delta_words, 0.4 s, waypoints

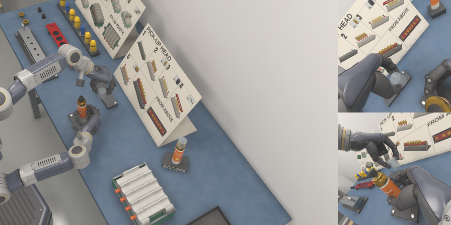R -160 1329 897, -53 29 79, 83 0 56, 29, tips 15 26 124, 21 69 125, 4 70 126, -12 68 122, -28 67 109. L -87 1294 974, 1 100 0, -98 1 -18, 27, tips 14 -24 124, 24 -66 125, 6 -66 125, -9 -40 60, -20 -39 54. Base. Camera 2268, 12 82 57, 99 -14 0

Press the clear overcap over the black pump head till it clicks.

R away 1 tipaway 0 close 14t502520494i500492498m500494498r501496499l500500500 L left 45 up 73 near 45 cw 1 close 15t503476493i498512496m499511495r499499497l500499498 B500500500
